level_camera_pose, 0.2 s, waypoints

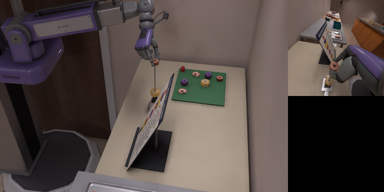R 25 765 1189, 36 91 -22, -50 -1 -87, 11, tips 15 25 122, 15 68 123, 7 33 76, -8 29 68, -17 30 61. Base. Camera 1030, -2 63 78, 100 3 0
R506691547536591478450499413011t500500500i500500500m500500500r500500500l500500500 B500500500

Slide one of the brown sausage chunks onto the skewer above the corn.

R506700547536591478450499413000t500506498i500495500r500500499l501500501
